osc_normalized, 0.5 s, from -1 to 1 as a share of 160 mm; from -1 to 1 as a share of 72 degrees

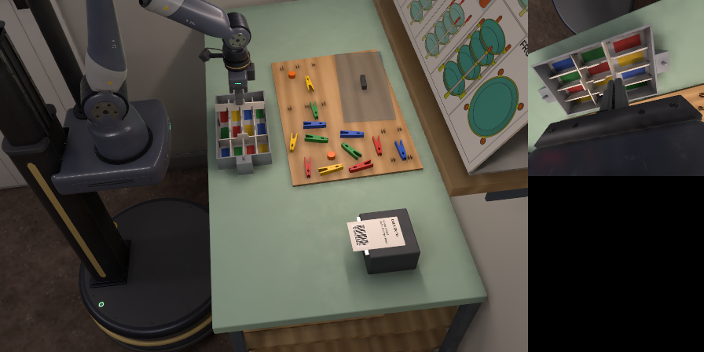R 392 57 936, -7 1 -100, 1 100 1, 2. Base. Camera 458 -1029 1922, -1 63 -77, 99 -8 -8

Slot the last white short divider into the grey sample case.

[0.010, 0.002, -0.060, 0.000, 0.000, 0.000, 0.99, 0.000, 0.000, 0.000]
